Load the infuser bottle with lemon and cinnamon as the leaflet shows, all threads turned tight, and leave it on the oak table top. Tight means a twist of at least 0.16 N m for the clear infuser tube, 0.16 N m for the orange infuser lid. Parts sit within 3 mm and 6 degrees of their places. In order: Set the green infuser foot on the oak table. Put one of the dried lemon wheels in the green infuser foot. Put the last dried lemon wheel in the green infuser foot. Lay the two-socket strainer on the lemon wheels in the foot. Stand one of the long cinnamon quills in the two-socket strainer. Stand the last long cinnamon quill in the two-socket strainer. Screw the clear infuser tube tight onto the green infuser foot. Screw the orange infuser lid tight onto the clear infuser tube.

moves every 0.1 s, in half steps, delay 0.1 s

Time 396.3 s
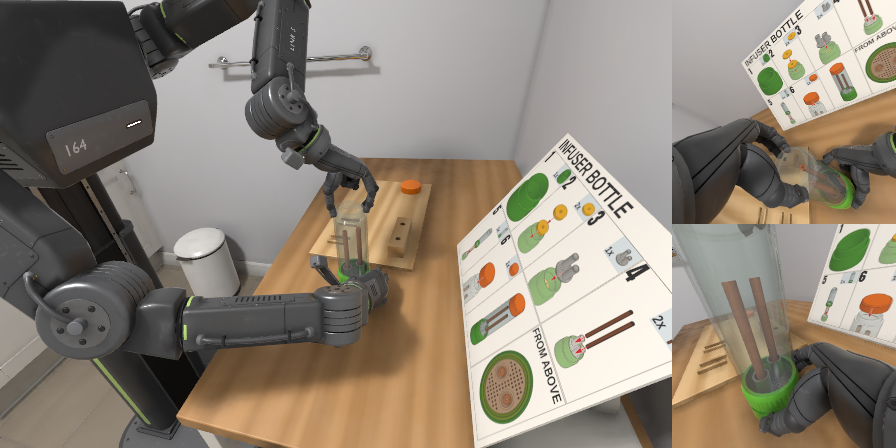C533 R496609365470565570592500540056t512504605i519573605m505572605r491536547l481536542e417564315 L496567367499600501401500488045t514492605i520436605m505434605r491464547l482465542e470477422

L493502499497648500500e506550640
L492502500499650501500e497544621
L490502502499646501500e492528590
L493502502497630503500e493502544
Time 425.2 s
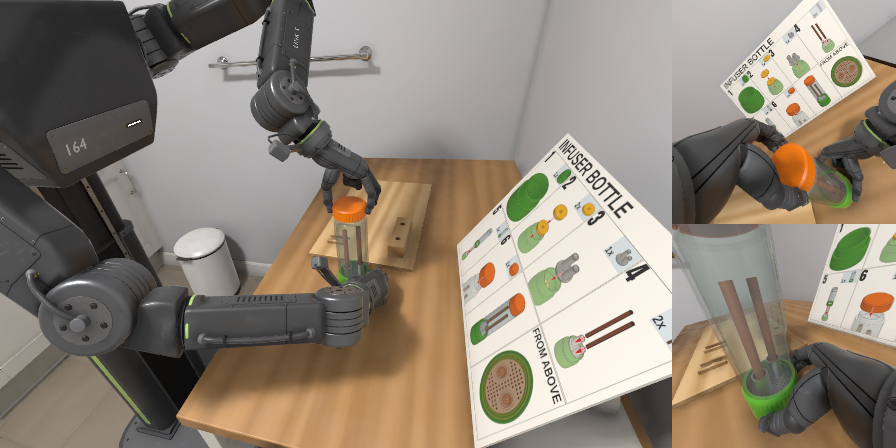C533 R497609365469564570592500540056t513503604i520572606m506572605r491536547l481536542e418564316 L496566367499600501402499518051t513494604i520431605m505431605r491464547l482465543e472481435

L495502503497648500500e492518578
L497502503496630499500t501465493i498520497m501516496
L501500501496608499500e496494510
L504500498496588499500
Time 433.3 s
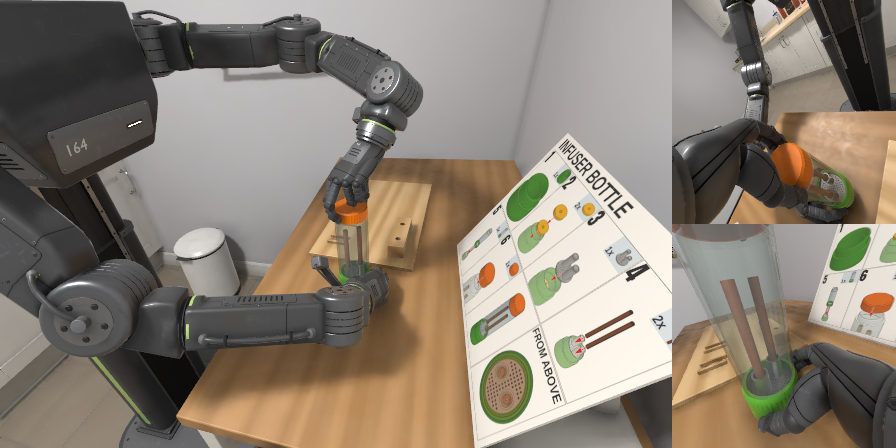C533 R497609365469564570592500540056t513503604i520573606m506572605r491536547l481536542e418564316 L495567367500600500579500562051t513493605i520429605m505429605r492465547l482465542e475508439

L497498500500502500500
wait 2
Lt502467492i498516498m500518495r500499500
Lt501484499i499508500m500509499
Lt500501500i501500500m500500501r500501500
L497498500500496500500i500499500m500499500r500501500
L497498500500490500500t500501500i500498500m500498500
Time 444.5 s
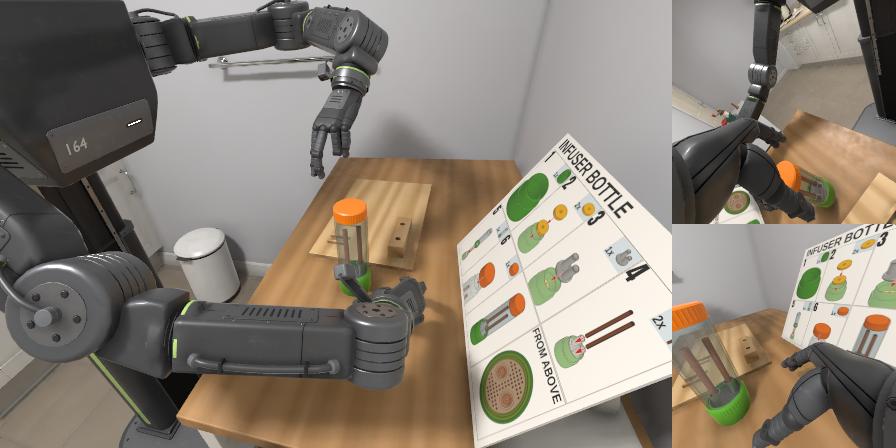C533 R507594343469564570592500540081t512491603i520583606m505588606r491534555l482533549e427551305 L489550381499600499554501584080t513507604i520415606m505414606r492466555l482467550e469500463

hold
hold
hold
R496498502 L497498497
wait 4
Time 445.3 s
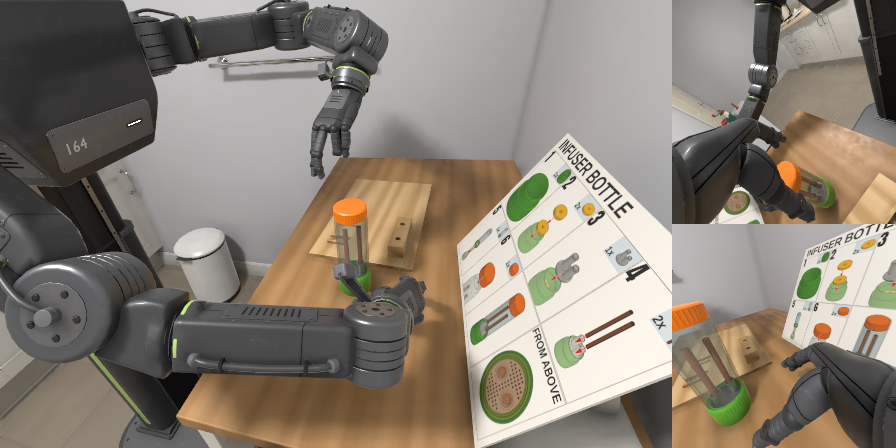C533 R507594343469564570592500540081t512491603i520584606m505588606r492534556l482533550e427551305 L489550380499600499554501584080t513507604i520415606m505414606r492466555l482467550e469500463

hold
hold
hold
hold
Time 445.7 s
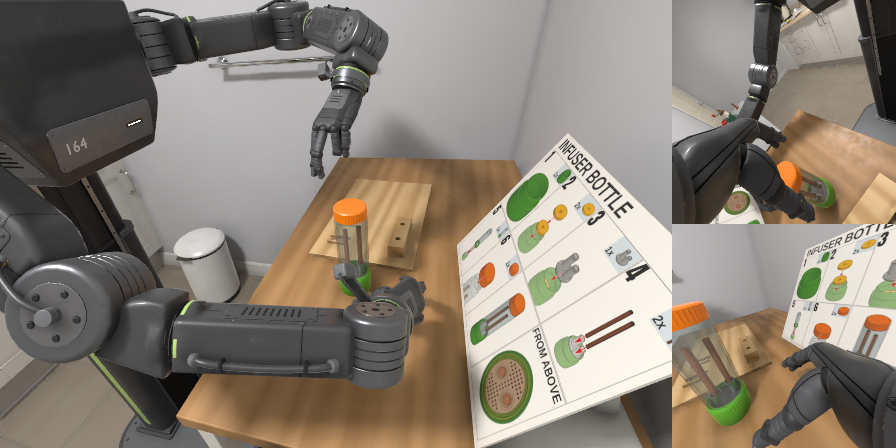C533 R507594343469564570592500540081t512491603i520584606m505588606r492534556l482533550e427551305 L489550380499600499554501584080t513507604i520415606m505414606r492466555l482467550e469500463

hold
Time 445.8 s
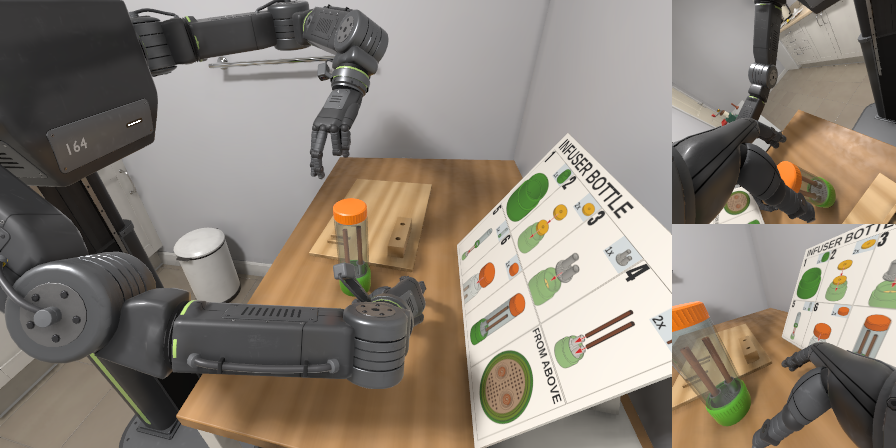C533 R507594343469564570592500540081t512491604i520584606m505588606r492534556l482533550e427551305 L489550380499600499554501584080t513507604i520415606m505414606r492466555l482467550e469500463

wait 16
Ri500502499
done
